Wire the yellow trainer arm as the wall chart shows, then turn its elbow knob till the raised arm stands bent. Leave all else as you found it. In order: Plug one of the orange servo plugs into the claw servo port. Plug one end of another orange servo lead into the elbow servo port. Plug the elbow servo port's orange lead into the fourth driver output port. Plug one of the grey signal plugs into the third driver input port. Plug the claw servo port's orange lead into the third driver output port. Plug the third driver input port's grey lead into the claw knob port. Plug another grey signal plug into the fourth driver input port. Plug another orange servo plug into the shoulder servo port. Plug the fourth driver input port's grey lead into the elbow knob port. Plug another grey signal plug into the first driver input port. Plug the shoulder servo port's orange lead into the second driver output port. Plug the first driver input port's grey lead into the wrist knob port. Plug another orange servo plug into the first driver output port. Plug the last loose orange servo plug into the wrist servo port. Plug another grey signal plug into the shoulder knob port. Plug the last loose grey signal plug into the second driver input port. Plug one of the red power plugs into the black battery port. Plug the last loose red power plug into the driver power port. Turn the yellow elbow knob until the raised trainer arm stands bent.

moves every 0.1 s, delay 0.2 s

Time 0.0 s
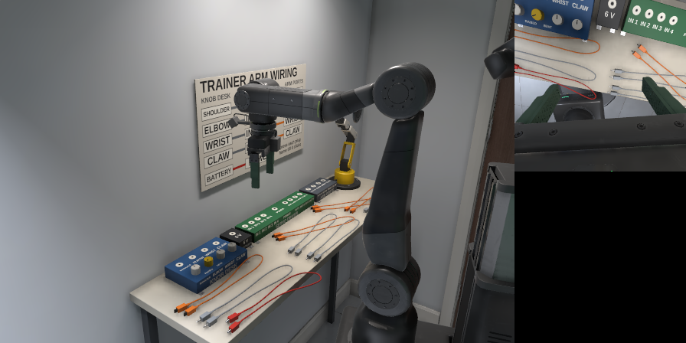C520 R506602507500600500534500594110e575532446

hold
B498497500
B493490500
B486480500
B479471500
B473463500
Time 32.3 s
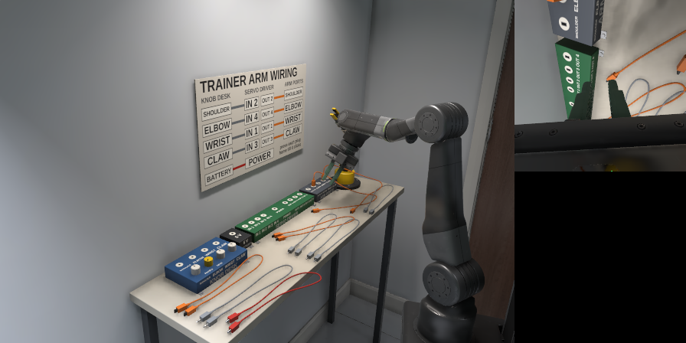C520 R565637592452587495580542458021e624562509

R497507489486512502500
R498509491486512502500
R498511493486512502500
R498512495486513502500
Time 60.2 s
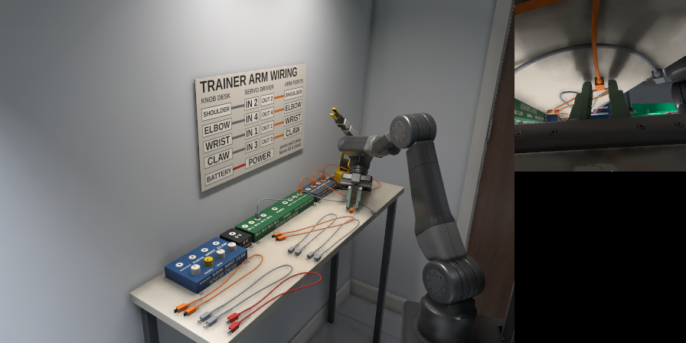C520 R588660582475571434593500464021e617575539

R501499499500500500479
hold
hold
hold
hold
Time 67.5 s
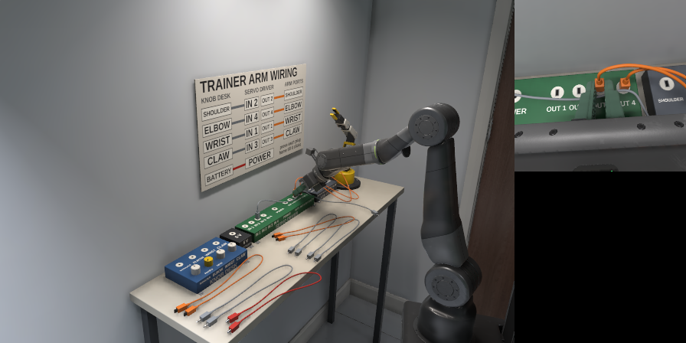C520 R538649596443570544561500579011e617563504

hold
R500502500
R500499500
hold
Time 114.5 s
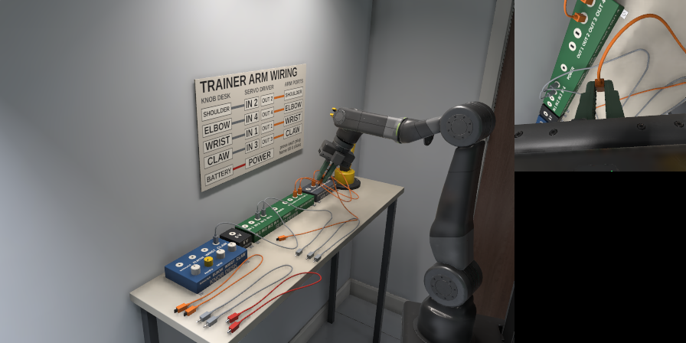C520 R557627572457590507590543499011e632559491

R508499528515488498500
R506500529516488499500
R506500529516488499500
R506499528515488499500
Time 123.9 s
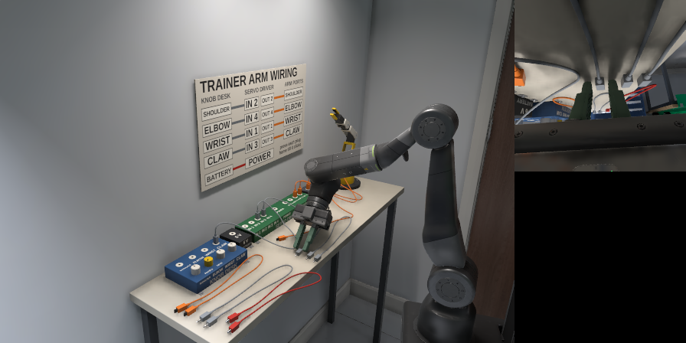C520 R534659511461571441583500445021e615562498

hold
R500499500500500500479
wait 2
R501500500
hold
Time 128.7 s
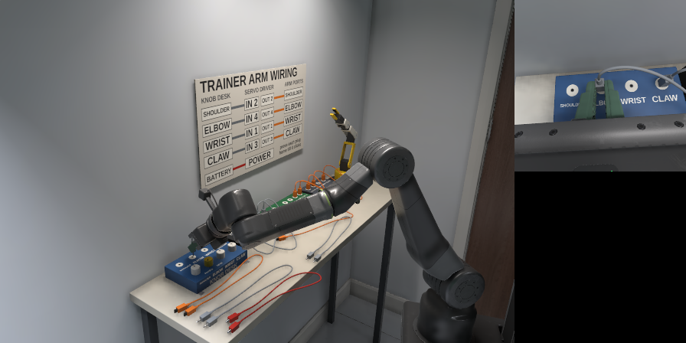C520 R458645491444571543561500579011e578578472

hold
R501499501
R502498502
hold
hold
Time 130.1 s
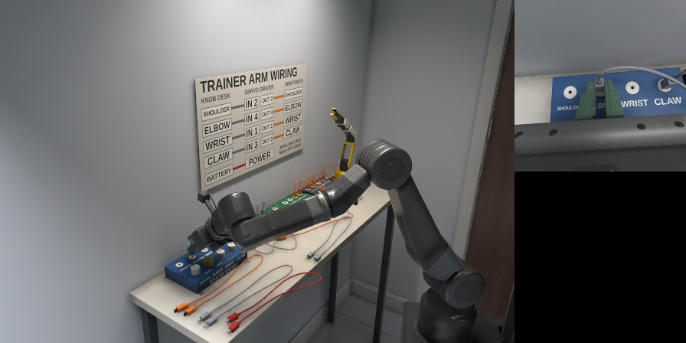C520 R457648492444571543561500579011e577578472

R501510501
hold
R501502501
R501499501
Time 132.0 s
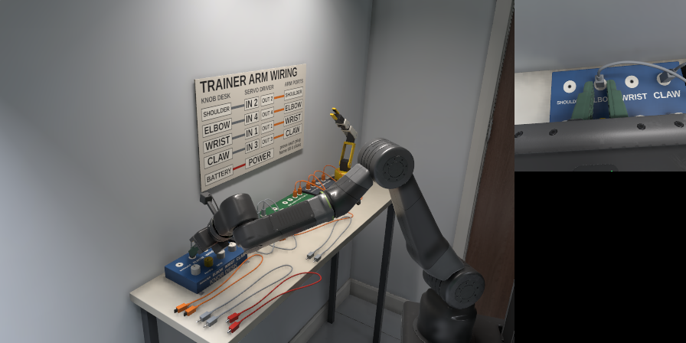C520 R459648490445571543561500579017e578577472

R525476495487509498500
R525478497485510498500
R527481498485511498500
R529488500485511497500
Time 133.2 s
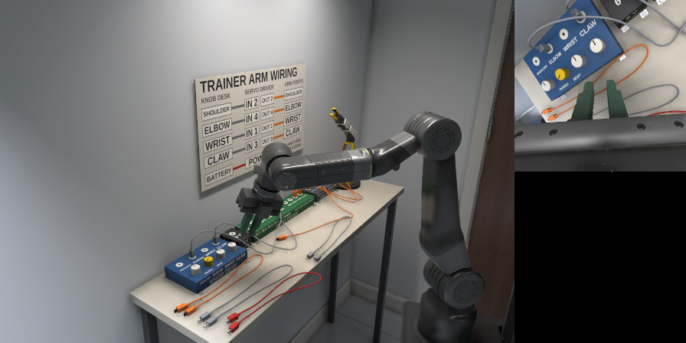C520 R494634490465593512588529537017e606564480

R533502507485511497500
R533503507485511497500
R533503507485510498500
R533503507485510498500
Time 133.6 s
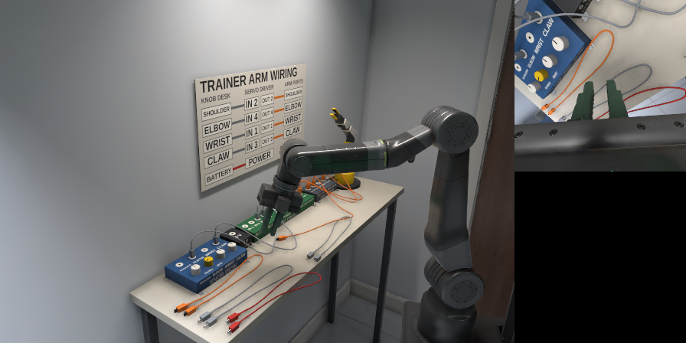C520 R510636493469595494594532512017e617561484

R533503507485511497500
R533503507485511497500
R532502507485510497500
R532502507485510497500
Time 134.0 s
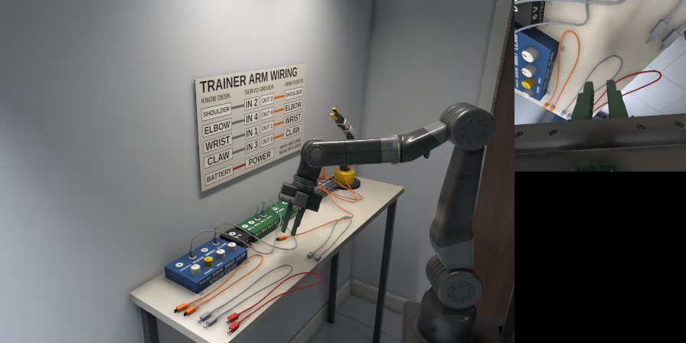C520 R525637496469592477595529490017e628559486

R532503507485510498500
R531506507485510498500
R528508508485511497500
R522514509485511497500
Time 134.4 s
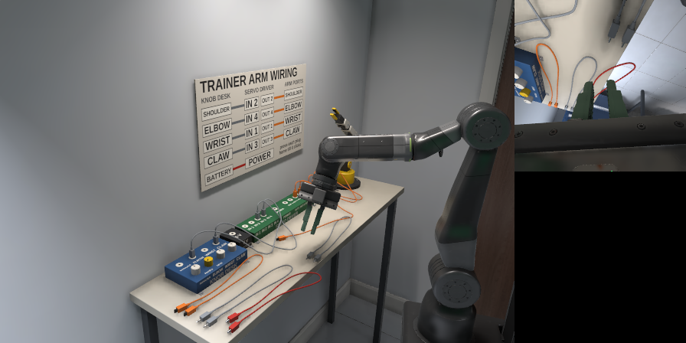C520 R539638499467586461593522469017e638559485

R517520511486510498500
R512524512486509497500
R510523511487509497500
R507518509490507498500
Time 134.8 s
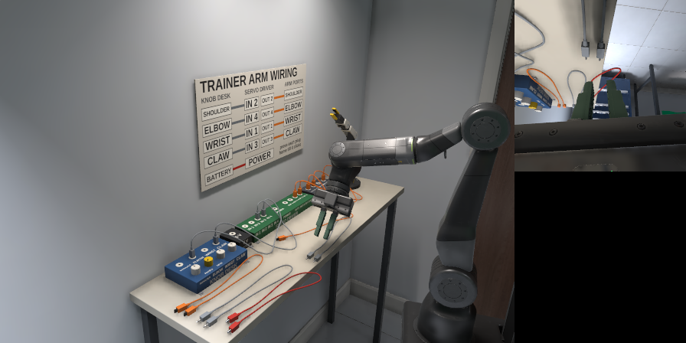C520 R548646504463577449587509451017e639559484

R505511506494504499500
R502505502498502500500
hold
R500500499500500500500
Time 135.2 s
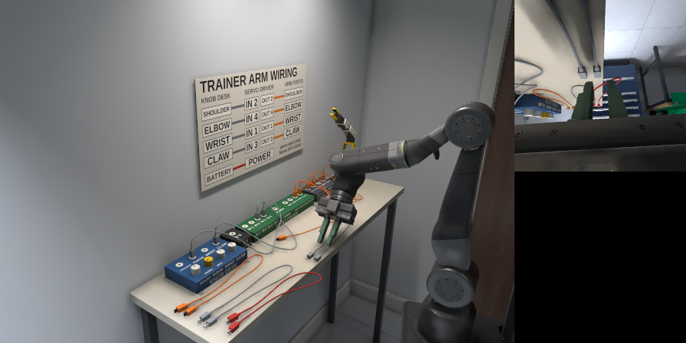C520 R550652507460571442582500443017e632559488

R500500500
R499501500
R498504497
R495509494500501500500
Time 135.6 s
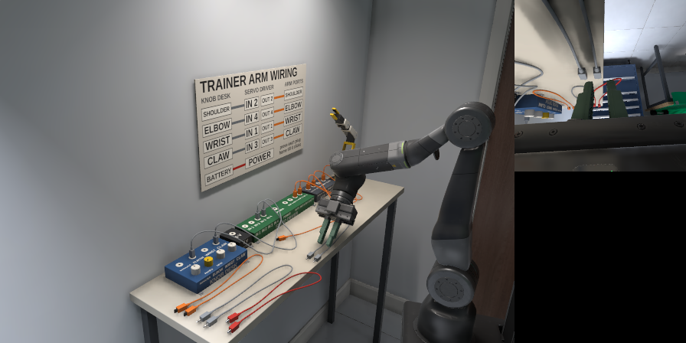C520 R550653507459571442582500443017e632559488

R492514491
R491516490500501500500
R493512491
R496507494500501500500
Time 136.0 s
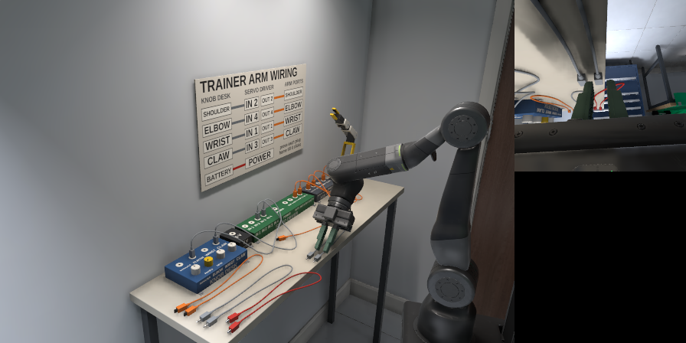C520 R548657504459571442581500442017e630559489

R499503497
hold
hold
R500500500500500500483
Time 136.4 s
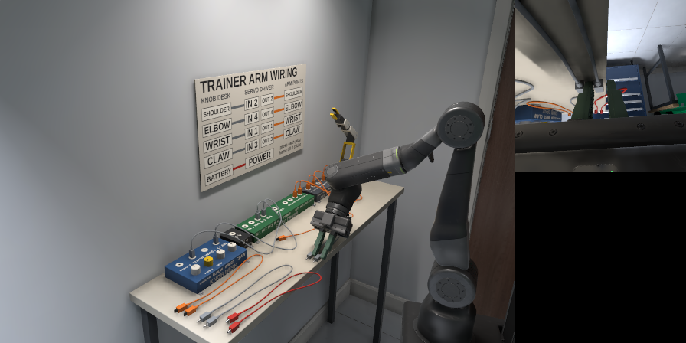C520 R546660502458571443581500441017e628559490

hold
hold
R500499499
hold
hold
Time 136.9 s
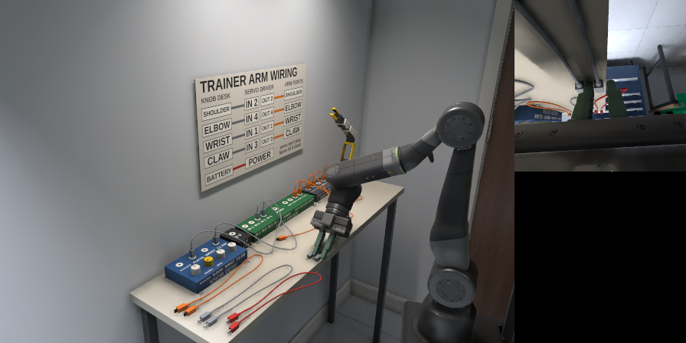C520 R546660502458571443581500441013e628559490

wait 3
R500500500
R499500500
hold
R500500499
hold
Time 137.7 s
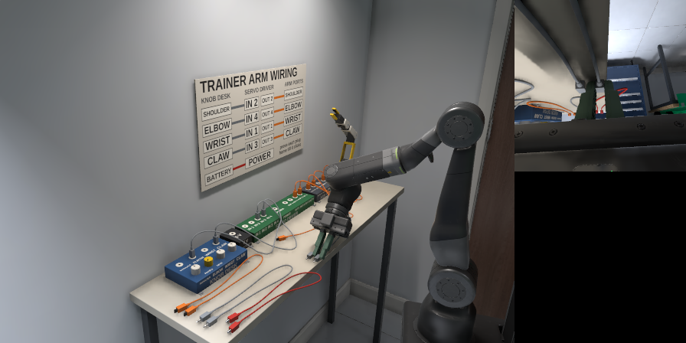C520 R546660502458571443581500441011e628559490

hold
R500494501501499500500
R499487502503498500500
R498481504507495501500
R496480506511492502500
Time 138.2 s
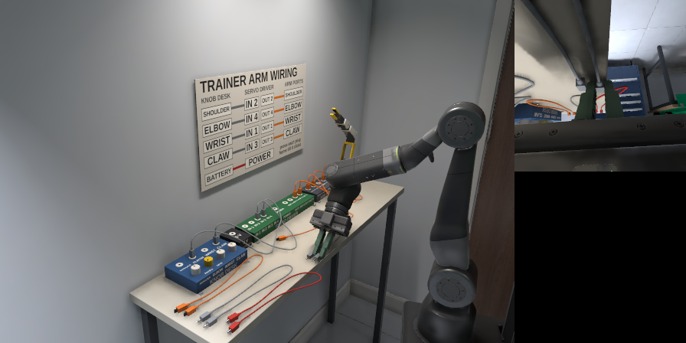C520 R546659502459571443581501442011e628559490

R495481508513491502500
R494482510515490502500
R494482510516489502500
R494483510516489502500
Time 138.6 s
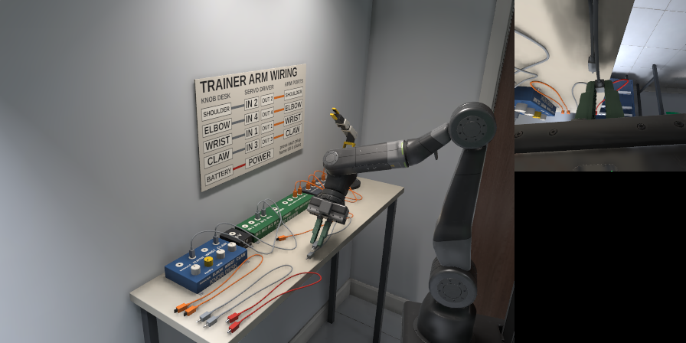C520 R544651505463578450587510451011e633559487

R494483510515489502500
R494483510515489503500
R494483511516489503500
R494483511516489502500
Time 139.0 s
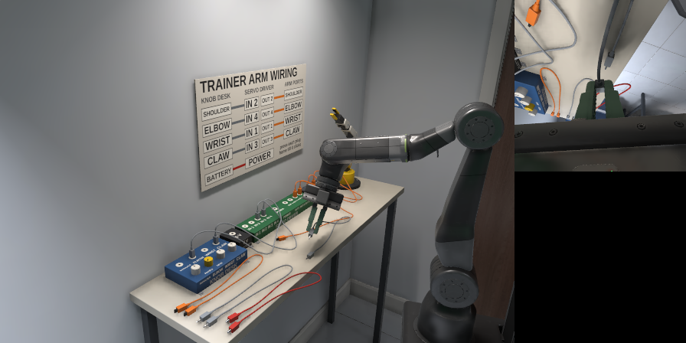C520 R541643510468588465593523473011e635559486

R491485509516489502500
R488488509515489502500
R485491508515489502500
R483493508516489503500
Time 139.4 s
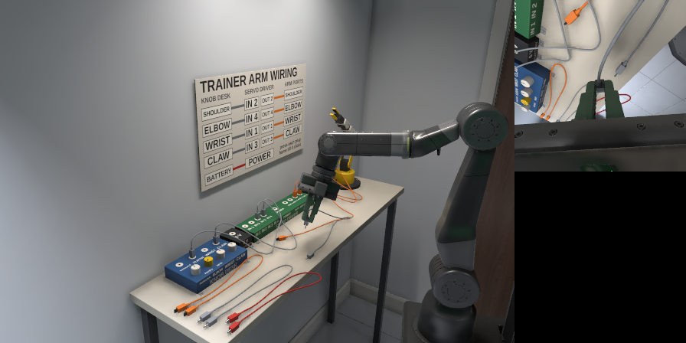C520 R538636514469593482595531495011e637559485

R482494508516489503500
R482494508516489502500
R481494508515489502500
R481493508515489503500
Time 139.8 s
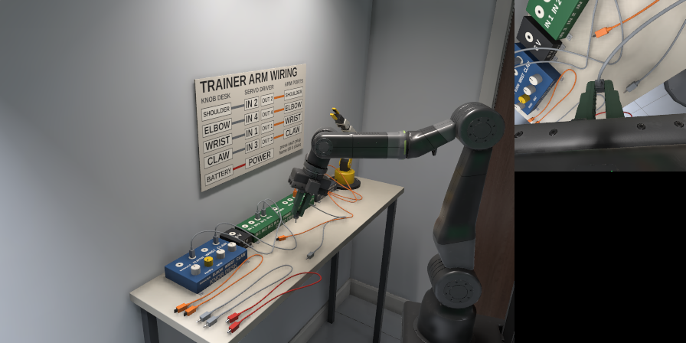C520 R530633518467595499593532519011e634559486

R482493508516489503500
R482493507516489503500
R482495508516489503500
R482497508516489503500
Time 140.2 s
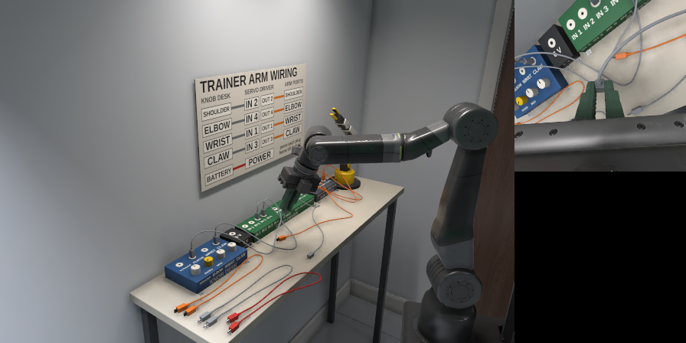C520 R522630521463592515587528542011e630559486

R482500508515489502500
R482503508515489502500
R482505509516489503500
R483505509516489503500
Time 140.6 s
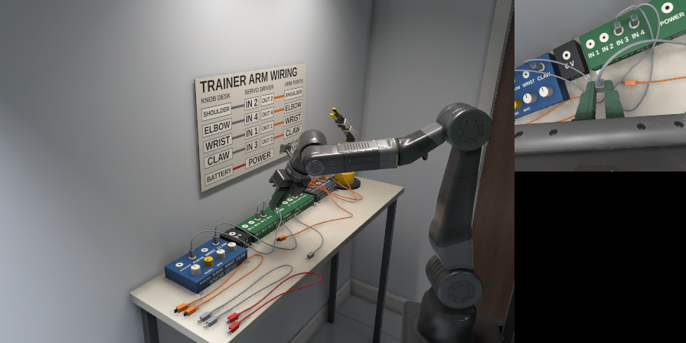C520 R513629525456585529577519561011e626559486

R483506509515490503500
R481508510514491503500
R479514512510493502500
R479521514506495501500
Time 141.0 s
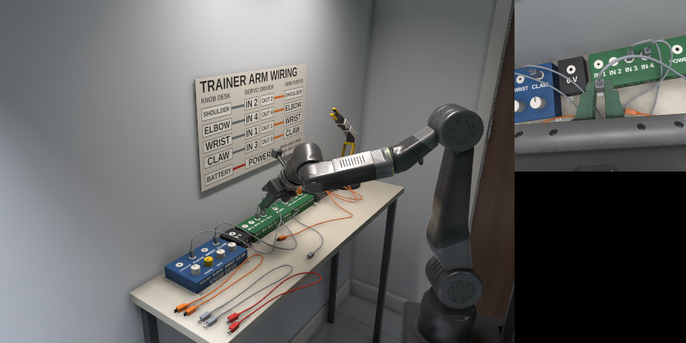C520 R505632529448575540566506575011e622560486

R480523516
R481522515
R486516511
R492510507
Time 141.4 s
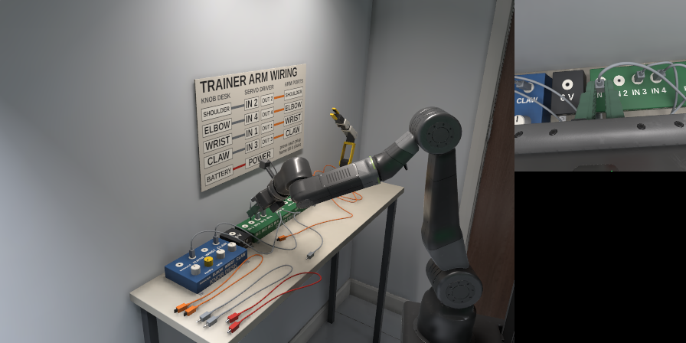C520 R497640534444571543561500579011e611562488

hold
R500501501
hold
hold
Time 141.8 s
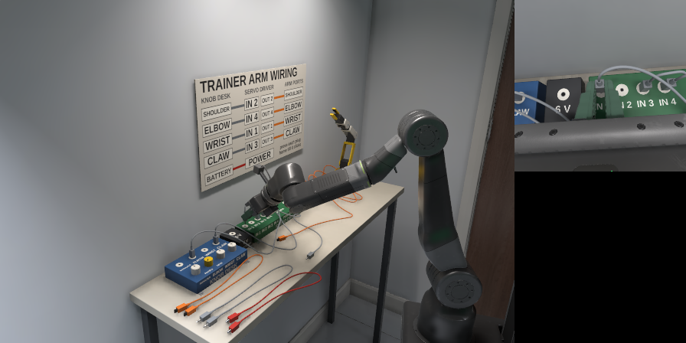C520 R492645538444571543561500579011e604564489

hold
hold
hold
R502498500
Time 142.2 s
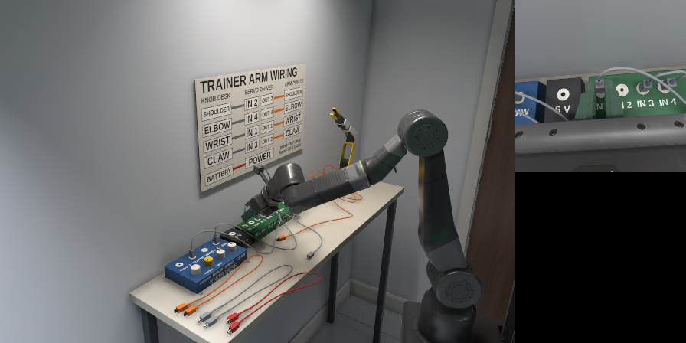C520 R492645538444571543561500579011e604564490

hold
hold
hold
R500502499501500500500
R499504499502500500500
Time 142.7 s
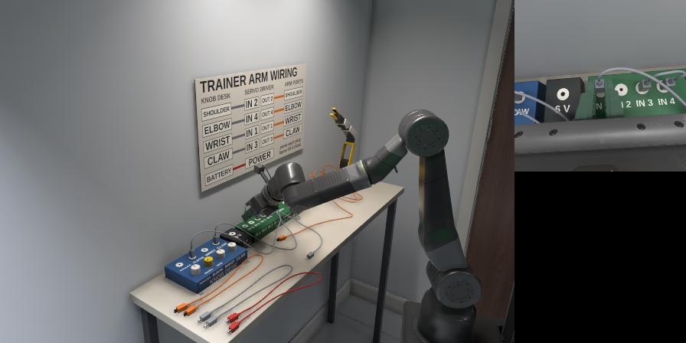C520 R493645538444571543561500579011e604564489

R500504499
R501504500
R501506500
R501509500
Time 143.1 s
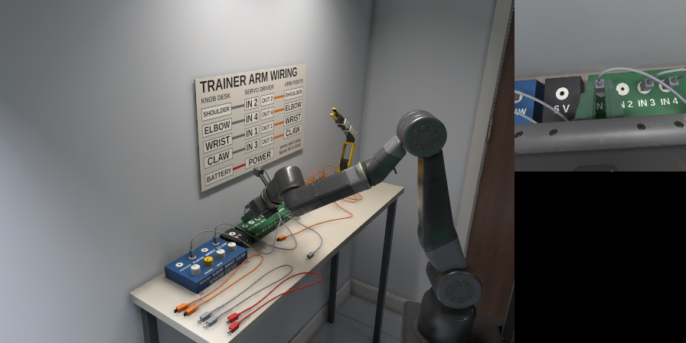C520 R492647538444571544561499579011e603564489

R501512499
R501511499
R501510499
R501506499
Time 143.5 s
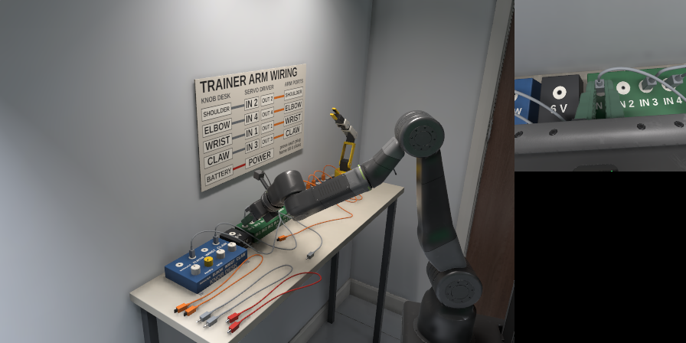C520 R492649538444570544561499579011e602565490

R501502500
R501499500
R501498499
hold
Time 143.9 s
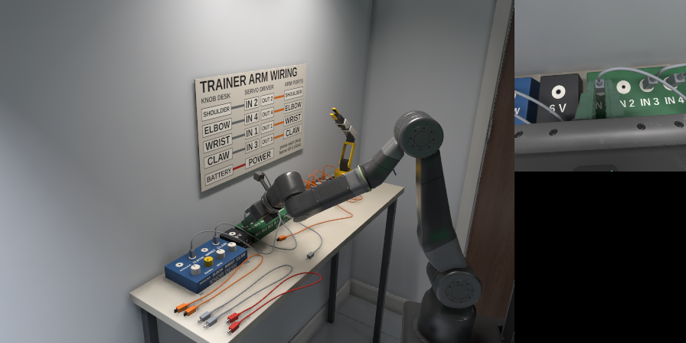C520 R492650538444570544561499579011e602565490

hold
R501498499500500500514
R501498499500500500506
hold
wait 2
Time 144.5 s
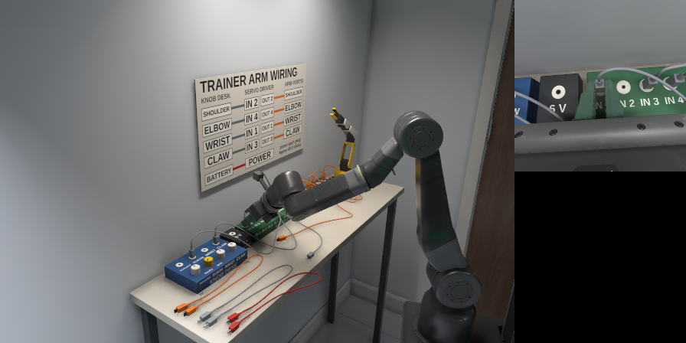C520 R492650538445571544561499579011e602565490

hold
hold
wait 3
R507493496
R512485492499501500500
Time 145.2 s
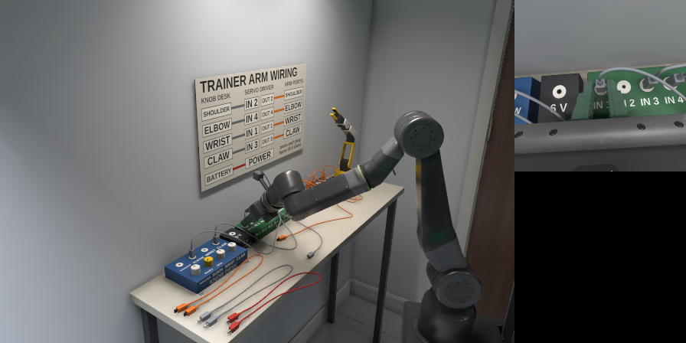C520 R492650538444571544561499579017e602565490

R516480490496504500500
R517480490492508499500
R516481492489511499500
R515484493487513498500
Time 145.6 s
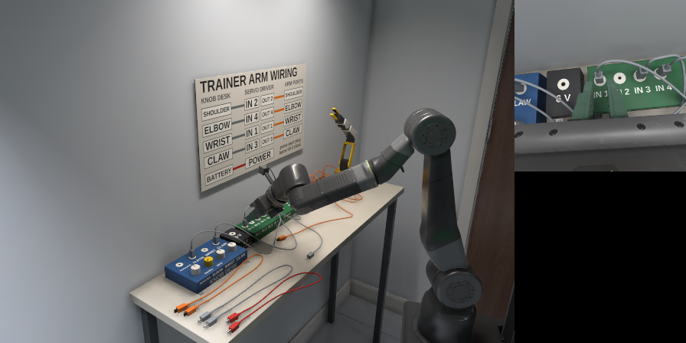C520 R497644534446573543564502577017e608563488

R514485494487513498500
R514484494487513498500
R514484494486514498500
R514485495486514498500
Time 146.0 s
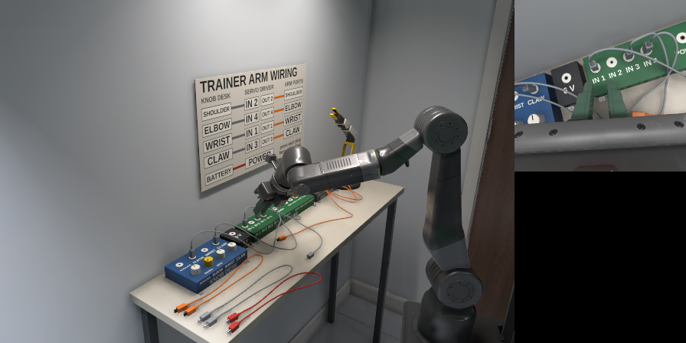C520 R504636531456581538578514562017e614561487

R515488496487513498500
R516491497487513498500
R518496500487514498500
R519501503487514498500
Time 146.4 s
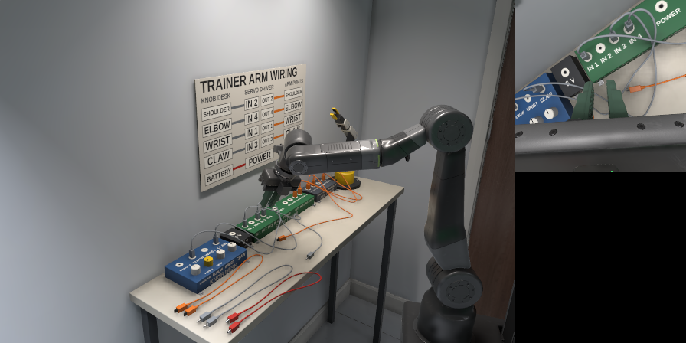C520 R509631529464588530588521543017e617561487

R520504504487513498500
R521505504487513498483
R521505503487514498500
R520504503487514498500
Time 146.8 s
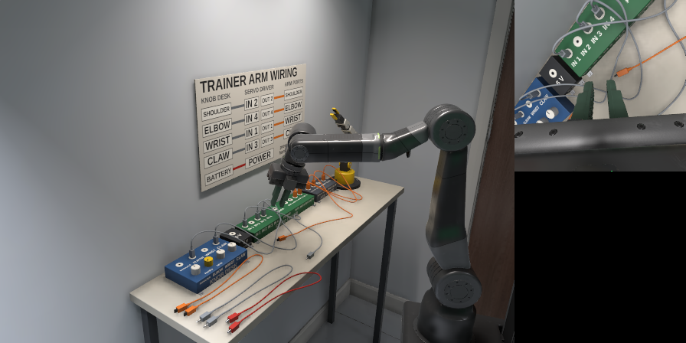C520 R518631530472595517595525517017e619560488

R520504504487513499500
R520505504487513499500
R521505503486514498500
R519506503486514498500
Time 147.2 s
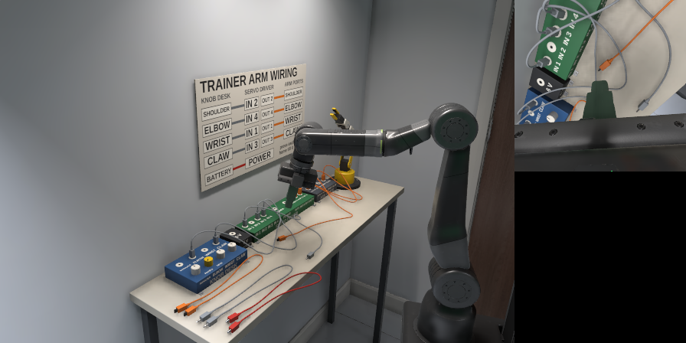C520 R526633532476597504597524495000e622560489

R516509502487513498500
R511513500487513498500
R507516498487513498500
R504519498487513498500
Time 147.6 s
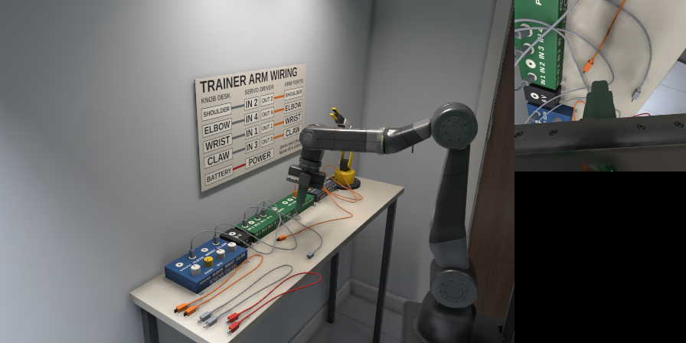C520 R534636533478597489594518470000e623560491

R503520498487513498500
R503521497487513499500
R503523496490511499500
R501526496493508499500
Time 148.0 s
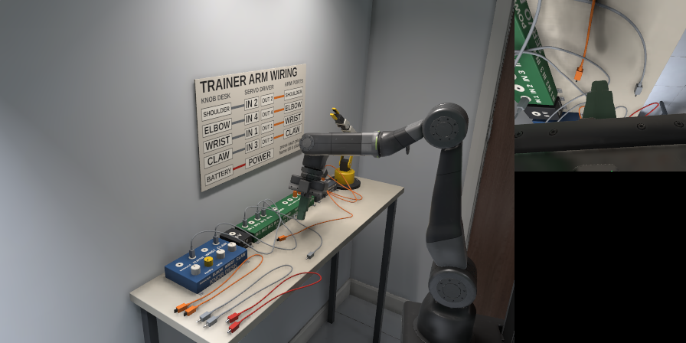C520 R536646532476593473585506447000e620561494

R497527493
R493525490499501500500
R487515484
R482506478
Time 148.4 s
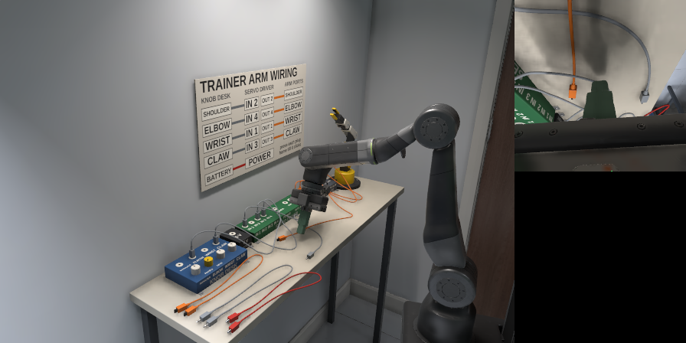C520 R536656530474591467579500439000e616562497

R479501475
R479500474
R479499475
R479499475
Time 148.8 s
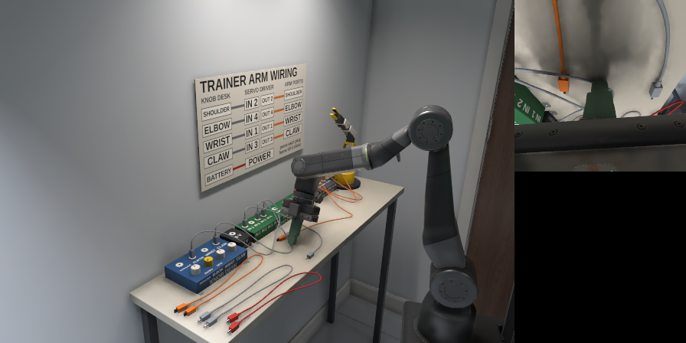C520 R527660520475591467579500439000e612562496

R480499475
R483499477
R488499483
R494498491
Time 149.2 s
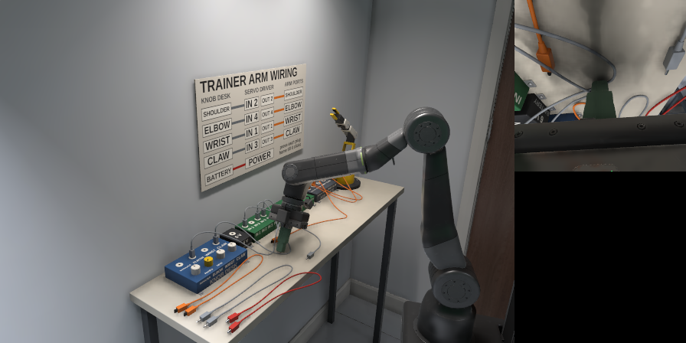C520 R519660511475591467579500439000e608563493

R504494503499500501500
R514491515498502502500
R520491525496506505500
R521492529494509507520
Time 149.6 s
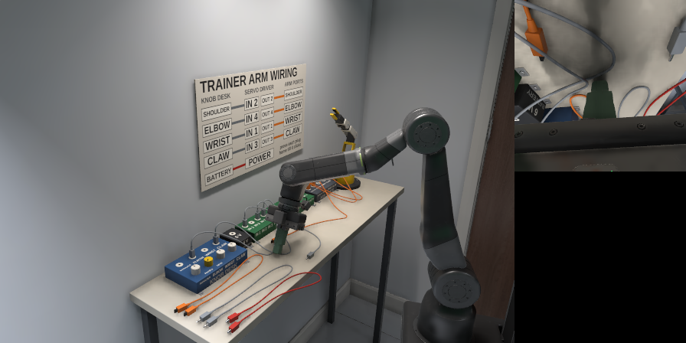C520 R517659508474590466579500439000e607563492

R520493531492510509500
R519495532491511509500
R513494533491512509500
R507493532491511509500
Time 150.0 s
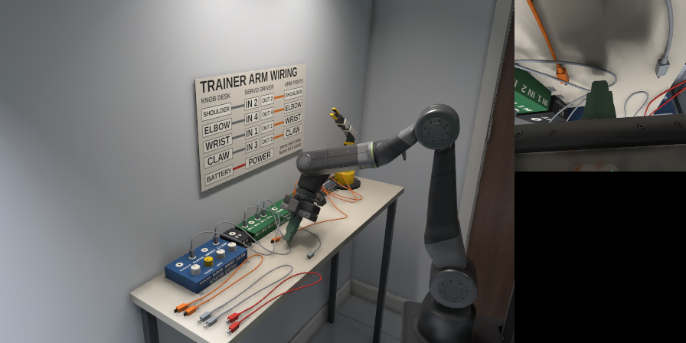C520 R525656521459583462570502428000e615562495

R501494527493509508500
R499495519495506505500
R499497509498503502500
R500499503500501501500
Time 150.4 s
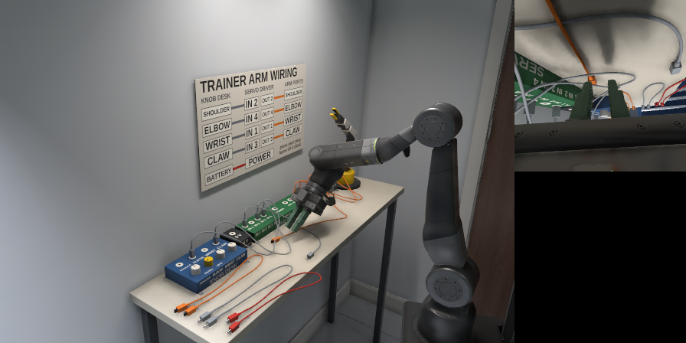C520 R528653534443572460558500419020e618562499

hold
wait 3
R500500499
R500500498
hold
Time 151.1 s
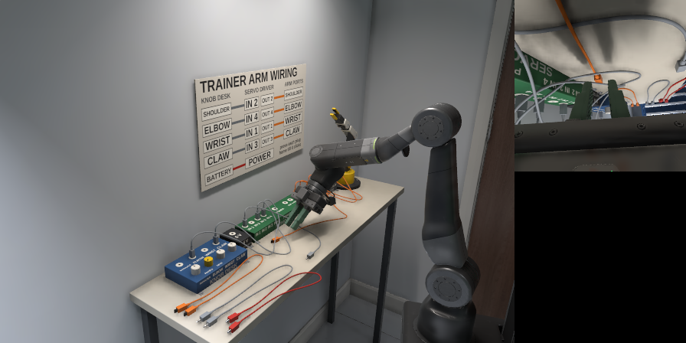C520 R528653535442571460557500418020e617562501

hold
hold
R500500501502500497500
R501501502505499493500
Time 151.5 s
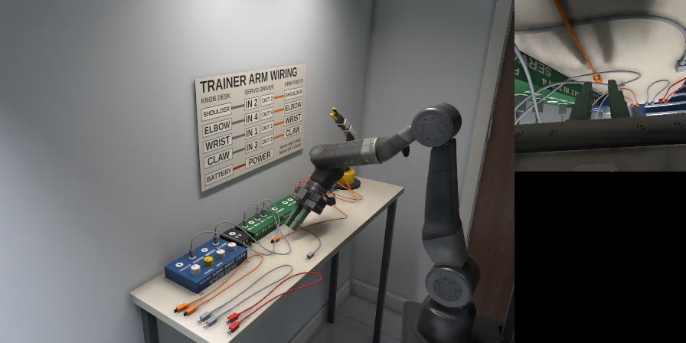C520 R528653535442571460557500418020e617562501

R501502502508498489500
R501502503511497486493
R501503503512497485500
R501503503512497485500
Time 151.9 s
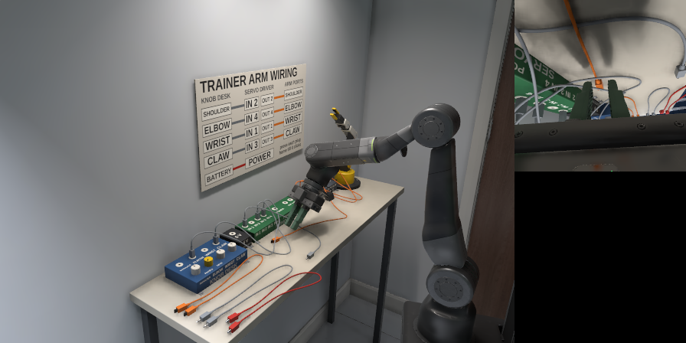C520 R528654536450579465558500418020e616562500

R501503503512497485500
R501502503512497485500
R501503503511497485500
R501504503510497486500
